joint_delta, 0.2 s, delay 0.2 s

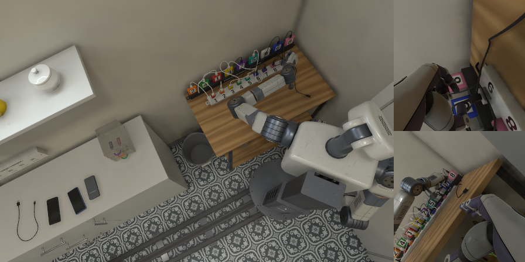R joints -33 7 -13 108 109 -43 -25, 292 12 842, -4 100 2, 100 3 1, 96, tips 15 -12 123, 21 106 124, 4 106 125, -13 107 122, -28 104 102. L joints 26 41 -39 102 -8 -56 -4, 643 321 899, 51 68 -53, -81 59 -3, 10, tips 18 -29 106, 18 -65 108, 6 -43 74, -10 -41 64, -22 -40 58. Torso joints 723. Base. Camera -323 255 2256, 23 25 -94, 42 -90 -13

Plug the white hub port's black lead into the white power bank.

R500500500499500500500500r500500500 L483455568605650346578499t500500500i500500500m500500500r500500501l501501502 B500500500
